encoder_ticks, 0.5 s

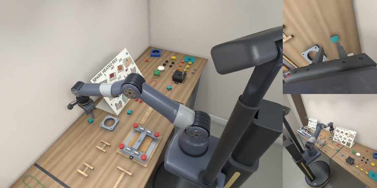R joints -11 64 37 0 79 109, 688 127 902, 0 0 -100, 99 -14 0, 44. Torso joints 480. Base. Camera 13 554 1753, 39 -60 -70, -87 -49 -6
1919,2780,2467,2050,2944,3293,44,480,0,0,2048

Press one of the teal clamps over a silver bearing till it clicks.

1926,2848,2382,2049,2955,3291,44,480,0,0,2048
